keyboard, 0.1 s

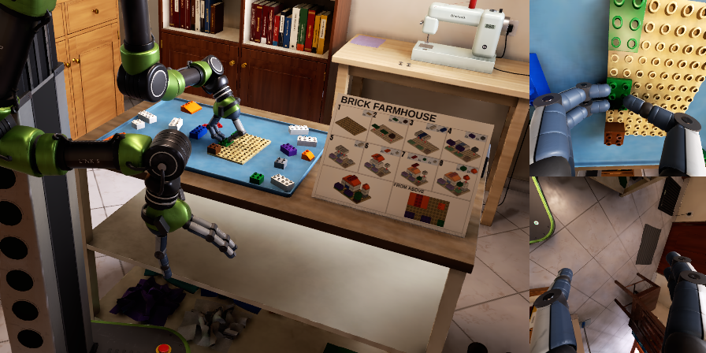R -85 695 887, 52 86 -5, 85 -52 -7, 126, tips 0 -75 146, 12 74 147, -12 74 147. L -70 797 1641, 2 100 -1, 88 -2 -47, 15, tips 0 15 128, 12 -17 131, -12 -17 131. Base. Camera 817, 3 49 87, 100 -7 0

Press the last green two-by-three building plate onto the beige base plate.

L> r1 z2 thumb 0 2 1 index 0 -2 1 middle 0 -3 0
